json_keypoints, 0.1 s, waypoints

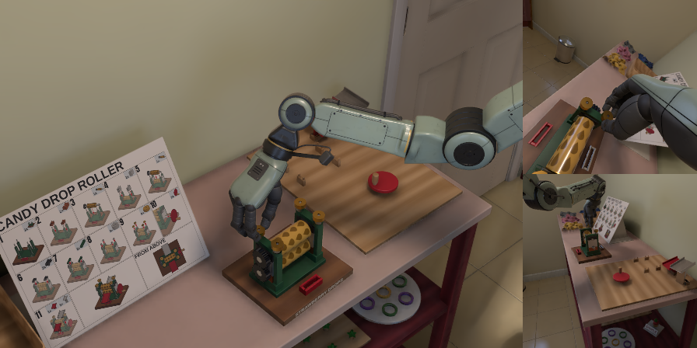R 607 438 171, -1 0 -100, 9 100 0, 15, tips 18 39 148, 32 75 150, 8 73 149, -13 50 69. Base. Camera -197 1321 1358, 51 -56 -66, -74 -67 0
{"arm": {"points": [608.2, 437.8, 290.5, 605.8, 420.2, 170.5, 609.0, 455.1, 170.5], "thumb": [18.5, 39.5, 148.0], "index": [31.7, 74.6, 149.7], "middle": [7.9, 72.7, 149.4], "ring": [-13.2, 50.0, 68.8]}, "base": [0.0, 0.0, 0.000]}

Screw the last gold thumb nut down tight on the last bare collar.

{"arm": {"points": [606.2, 437.6, 290.3, 602.9, 427.6, 170.4, 608.2, 447.6, 170.3], "thumb": [24.4, 78.5, 129.9], "index": [27.1, 54.4, 141.8], "middle": [7.1, 55.3, 140.7], "ring": [-13.2, 50.1, 68.3]}, "base": [-0.1, 0.0, 0.001]}
